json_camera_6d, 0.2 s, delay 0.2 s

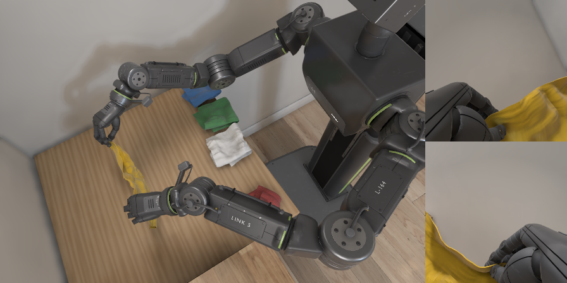R -295 2 837, -8 84 54, -72 32 -61, 0, tips 11 44 100, 18 46 105, 2 46 105, -10 40 102, -24 41 92. L -189 161 740, -40 31 86, 91 -2 42, 0, tips 14 -40 101, 17 -48 105, 4 -47 104, -10 -44 103, -24 -46 92. Base. Camera 1802, -9 -48 -87
{"right": {"position": [-0.295, 0.002, 0.837], "rotation": [0.687, 0.440, -0.578, -0.722, 0.324, -0.612], "gripper": 0.000, "thumb": [0.011, 0.044, 0.100], "index": [0.018, 0.046, 0.105], "middle": [0.002, 0.046, 0.105], "ring": [-0.010, 0.040, 0.102], "little": [-0.024, 0.041, 0.092]}, "left": {"position": [-0.189, 0.161, 0.740], "rotation": [-0.149, -0.951, 0.272, 0.906, -0.020, 0.424], "gripper": 0.000, "thumb": [0.014, -0.040, 0.101], "index": [0.017, -0.048, 0.105], "middle": [0.004, -0.047, 0.104], "ring": [-0.010, -0.044, 0.103], "little": [-0.024, -0.046, 0.092]}, "base": [0.000, 0.000, 0.000]}

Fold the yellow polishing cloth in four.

{"right": {"position": [-0.315, 0.009, 0.844], "rotation": [0.687, 0.441, -0.578, -0.722, 0.324, -0.611], "gripper": 0.001, "thumb": [0.017, 0.066, 0.084], "index": [0.016, 0.026, 0.095], "middle": [0.004, 0.035, 0.099], "ring": [-0.010, 0.040, 0.102], "little": [-0.023, 0.041, 0.092]}, "left": {"position": [-0.205, 0.173, 0.743], "rotation": [-0.149, -0.951, 0.272, 0.906, -0.020, 0.424], "gripper": 0.000, "thumb": [0.014, -0.050, 0.096], "index": [0.017, -0.039, 0.101], "middle": [0.004, -0.044, 0.103], "ring": [-0.010, -0.044, 0.103], "little": [-0.024, -0.046, 0.092]}, "base": [0.000, 0.000, 0.000]}
